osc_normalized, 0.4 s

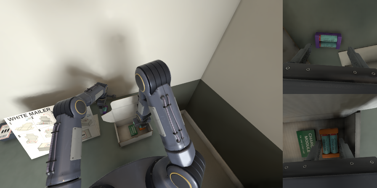R 407 -156 45, 21 0 -98, 1 -100 1, 44. L 654 85 55, 7 19 -98, -94 34 0, 90. Base. Camera 50 -28 788, 64 -23 -74, -34 -94 0

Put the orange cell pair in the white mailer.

[-0.001, 0.001, -0.112, -0.001, 0.003, 0.000, -0.07, 0.000, 0.000, 0.000, 0.000, 0.000, 0.000, -0.64, 0.000, 0.000, 0.000]
